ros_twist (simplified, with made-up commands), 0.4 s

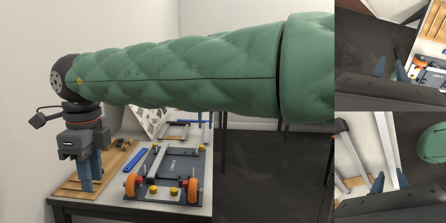R 675 -119 855, 1 1 -100, -100 0 -1, 33. L 884 486 952, 0 0 -100, 0 -100 0, 29. Base. Camera 645 860 1218, 19 -94 -29, -98 -19 -3

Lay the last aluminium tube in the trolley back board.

right_twist: {linear: {x: -0.012, y: -0.025, z: -0.028}, angular: {x: -0.01, y: 0.00, z: 0.00}}
right_gripper: {position: 0.033}
left_twist: {linear: {x: 0.001, y: 0.001, z: -0.002}, angular: {x: 0.00, y: 0.00, z: 0.00}}
left_gripper: {position: 0.029}
cmd_vel: {linear: {x: 0.000, y: 0.000}, angular: {z: 0.000}}
